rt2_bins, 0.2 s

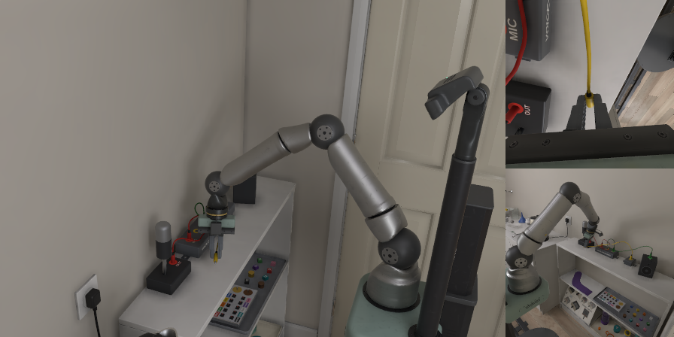R 572 53 63, -7 22 -97, -94 -33 0, 12. Camera 10 1392 1069, 29 -85 -44, -94 -33 3

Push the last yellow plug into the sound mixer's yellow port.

0 131 117 143 103 122 140 255
